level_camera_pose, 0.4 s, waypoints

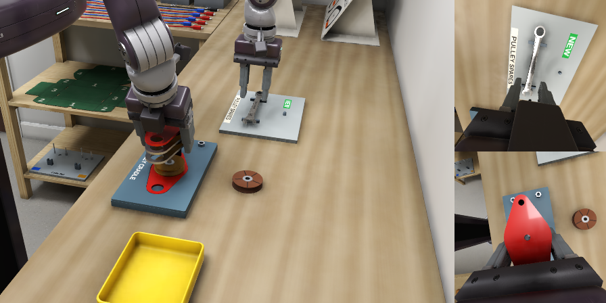R -89 432 747, 7 92 40, 98 2 -21, 68. L 78 450 1001, -1 100 0, 98 1 -22, 38. Base. Camera 517, 2 52 86, 100 -4 0
R478608437507592540598502479068 L520612500499600500598501478038 B500500500

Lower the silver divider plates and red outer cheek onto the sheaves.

R478609437507592540598502479058
